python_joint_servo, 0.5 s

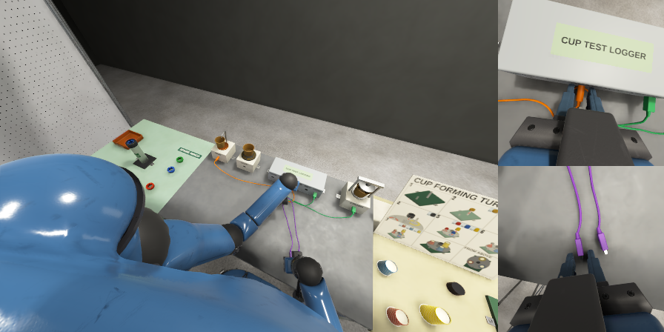R joints -36 -26 126 -4 -85 14, 287 -81 16, 24 9 -97, 37 -93 0, 26. L joints -22 18 82 -12 -69 22, 631 39 53, 53 -1 -85, -2 -100 0, 26. Torso joints 745. Base. Camera 99 32 815, 57 26 -78, 41 -91 0
right.servo_j([-0.637, -0.461, 2.193, -0.066, -1.483, 0.251])
right.gripper.move(0.026)
left.servo_j([-0.382, 0.313, 1.425, -0.202, -1.212, 0.384])
left.gripper.move(0.026)
torso.move(0.745)
base.move(0.000, 0.000, 0.000)

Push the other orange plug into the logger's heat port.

right.servo_j([-0.637, -0.460, 2.195, -0.066, -1.486, 0.251])
right.gripper.move(0.000)
left.servo_j([-0.382, 0.313, 1.423, -0.203, -1.211, 0.384])
